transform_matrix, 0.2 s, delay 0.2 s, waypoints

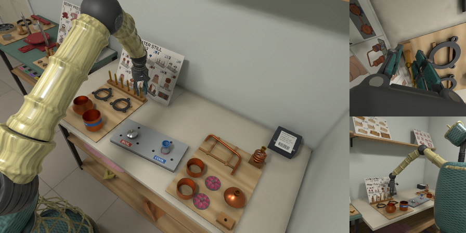R 843 -103 81, 0 1 -100, -75 66 1, 34. Base. Camera 30 -694 913, 63 28 -72, 46 -89 5
matrix: -0.657 -0.754 -0.004 0.843 -0.754 0.657 0.009 -0.103 -0.004 0.009 -1.000 0.081; gripper: 0.034
base: 0.000 0.000 0.000

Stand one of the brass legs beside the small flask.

matrix: -0.661 -0.750 0.000 0.843 -0.750 0.661 0.012 -0.102 -0.008 0.008 -1.000 0.067
base: 0.000 0.000 0.001
